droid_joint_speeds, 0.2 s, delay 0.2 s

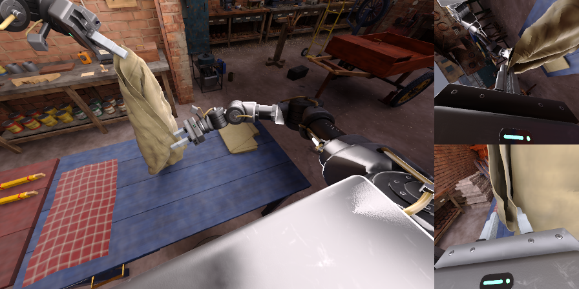R joints 69 34 -88 94 -18 30 60, 529 3 1103, -8 97 -22, 100 9 1, 38. L joints 115 14 -116 48 -6 94 -40, 603 49 1400, -47 -73 -51, 70 4 -71, 3. Torso joints 857. Base. Camera 121 -28 1546, 58 -23 -78, -37 -93 0

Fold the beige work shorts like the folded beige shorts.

[-0.01, 0.00, 0.00, 0.00, 0.00, -0.01, 0.00, 0.87, 0.00, 0.00, 0.00, 0.00, 0.00, 0.00, 0.00, 0.98, 0.000, 0.000, 0.000, 0.00]
